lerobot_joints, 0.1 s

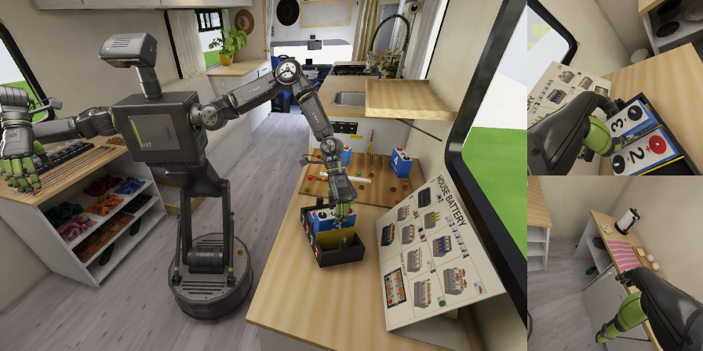R joints 86 63 -46 129 -91 95 -139, 381 -212 381, 0 -1 -100, 92 39 0, 96, tips 15 -12 123, 21 106 124, 4 106 125, -13 107 122, -28 104 102. L joints 18 117 -66 92 -16 15 126, 304 652 155, 0 1 -100, -97 -24 0, 42, tips 16 -19 124, 24 -75 126, 7 -76 126, -10 -43 56, -22 -41 51. Torso joints 455. Base. Camera 910 485 726, -82 -9 -56, -6 100 -7
{"right_j1.pos": 86.4, "right_j2.pos": 62.9, "right_j3.pos": -46.0, "right_j4.pos": 129.3, "right_j5.pos": -91.0, "right_j6.pos": 95.5, "right_j7.pos": -138.9, "right_grip.pos": 100, "right_thumb_x.pos": 15.0, "right_thumb_y.pos": -12.1, "right_thumb_z.pos": 123.1, "right_index_x.pos": 21.1, "right_index_y.pos": 105.7, "right_index_z.pos": 124.2, "right_middle_x.pos": 4.0, "right_middle_y.pos": 106.3, "right_middle_z.pos": 125.3, "right_ring_x.pos": -12.5, "right_ring_y.pos": 106.7, "right_ring_z.pos": 121.6, "right_little_x.pos": -28.1, "right_little_y.pos": 104.4, "right_little_z.pos": 102.2, "left_j1.pos": 17.9, "left_j2.pos": 117.1, "left_j3.pos": -66.3, "left_j4.pos": 92.2, "left_j5.pos": -15.6, "left_j6.pos": 15.4, "left_j7.pos": 126.0, "left_grip.pos": 43, "left_thumb_x.pos": 15.5, "left_thumb_y.pos": -18.8, "left_thumb_z.pos": 124.4, "left_index_x.pos": 23.9, "left_index_y.pos": -75.5, "left_index_z.pos": 125.8, "left_middle_x.pos": 7.1, "left_middle_y.pos": -75.6, "left_middle_z.pos": 125.9, "left_ring_x.pos": -9.9, "left_ring_y.pos": -42.8, "left_ring_z.pos": 55.7, "left_little_x.pos": -21.8, "left_little_y.pos": -41.4, "left_little_z.pos": 51.0, "t1.pos": 454.9, "forward.pos": 0.0, "left.pos": 0.0, "turn_left.pos": 0.0}

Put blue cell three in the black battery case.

{"right_j1.pos": 86.4, "right_j2.pos": 63.1, "right_j3.pos": -46.0, "right_j4.pos": 129.4, "right_j5.pos": -90.9, "right_j6.pos": 95.4, "right_j7.pos": -139.0, "right_grip.pos": 100, "right_thumb_x.pos": 14.9, "right_thumb_y.pos": -12.0, "right_thumb_z.pos": 123.1, "right_index_x.pos": 21.1, "right_index_y.pos": 105.6, "right_index_z.pos": 124.2, "right_middle_x.pos": 3.9, "right_middle_y.pos": 106.3, "right_middle_z.pos": 125.3, "right_ring_x.pos": -12.6, "right_ring_y.pos": 106.7, "right_ring_z.pos": 121.6, "right_little_x.pos": -28.2, "right_little_y.pos": 104.3, "right_little_z.pos": 102.2, "left_j1.pos": 18.0, "left_j2.pos": 117.8, "left_j3.pos": -66.2, "left_j4.pos": 92.5, "left_j5.pos": -15.4, "left_j6.pos": 15.6, "left_j7.pos": 126.3, "left_grip.pos": 28, "left_thumb_x.pos": 19.5, "left_thumb_y.pos": -57.0, "left_thumb_z.pos": 111.3, "left_index_x.pos": 21.4, "left_index_y.pos": -53.8, "left_index_z.pos": 120.4, "left_middle_x.pos": 6.6, "left_middle_y.pos": -55.8, "left_middle_z.pos": 119.2, "left_ring_x.pos": -10.1, "left_ring_y.pos": -42.6, "left_ring_z.pos": 55.6, "left_little_x.pos": -21.3, "left_little_y.pos": -40.9, "left_little_z.pos": 51.4, "t1.pos": 455.1, "forward.pos": -0.1, "left.pos": -0.1, "turn_left.pos": 0.0}
